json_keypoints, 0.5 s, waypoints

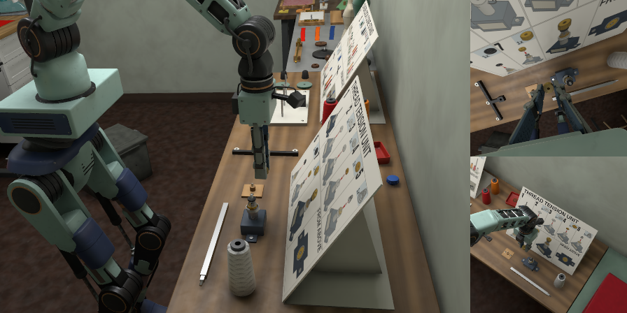R 558 -146 127, 0 0 -100, -1 -100 0, 24. Base. Camera 723 -957 654, -23 83 -52, 97 21 -8
{"arm": {"points": [558.5, -145.6, 246.6, 558.5, -124.1, 126.5, 558.1, -167.7, 126.6]}, "base": [0.0, 0.0, 0.000]}

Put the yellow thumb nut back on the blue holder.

{"arm": {"points": [543.0, -200.8, 239.4, 541.4, -183.9, 119.4, 544.5, -217.9, 119.4]}, "base": [-0.1, 0.0, 0.000]}
